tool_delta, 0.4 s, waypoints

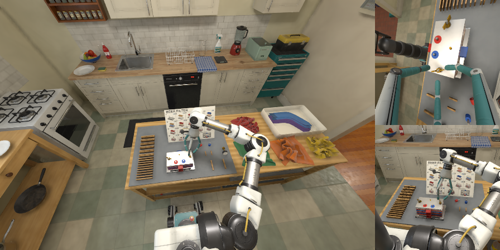R 16 834 390, -14 88 -45, 24 47 85, 46, tips 0 -29 199, 25 15 199, -25 15 199. Base. Camera 1005, 0 80 61, 100 0 0

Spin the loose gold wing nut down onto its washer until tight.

R521499502468477434501t500500500i500500500m500500500 B500500500
